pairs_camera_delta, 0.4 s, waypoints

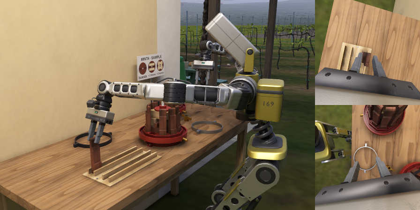R 250 -126 1726, -12 99 -4, -93 -10 36, 48. L -254 136 1225, -24 97 -7, -80 -16 58, 30. Base. Camera 598, -1 -97 -26

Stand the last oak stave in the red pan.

R: position x=+0 y=+0 z=+0 | L: position x=+0 y=+0 z=+0 rotation rx=+0.0 ry=+0.0 rz=+0.0 grip=-30
